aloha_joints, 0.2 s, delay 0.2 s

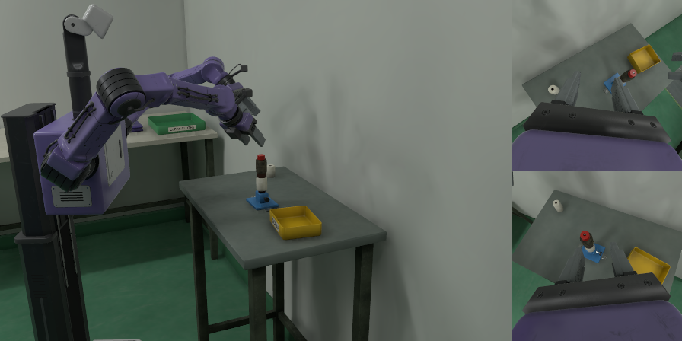R joints 142 22 53 101 119 34 -3, 554 38 1082, 46 55 -70, 80 -59 7, 48. L joints 137 74 68 113 78 73 -1, 549 271 1122, 65 -30 -70, -39 -92 3, 58. Torso joints 677. Base. Camera 567 -1525 1485, -1 95 -30, 100 0 -2
[2.385, 1.287, 1.190, 1.974, 1.366, 1.277, -0.025, 0.62, 2.473, 0.389, 0.920, 1.755, 2.075, 0.592, -0.055, 0.51, 0.677, 0.000, 0.000, 0.000]

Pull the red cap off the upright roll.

[2.269, 1.123, 1.107, 1.952, 1.221, 1.195, 0.256, 0.62, 2.481, -0.026, 0.841, 1.488, 2.126, 0.634, 0.352, 0.51, 0.677, 0.000, 0.000, 0.000]
